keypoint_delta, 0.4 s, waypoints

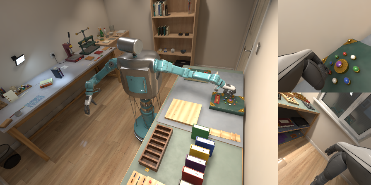R -577 887 921, 0 100 0, -37 0 -93, 96, tips 15 -12 123, 21 106 124, 4 106 125. L 661 941 943, 24 97 -7, -93 25 27, 0, tips 21 -44 80, 17 -48 125, 6 -43 75. Base. Camera 1014, -10 63 77, 99 15 0

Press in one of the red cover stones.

R500499500 L502488500497499501497500501t500500500i500502499m500500500 B500500500
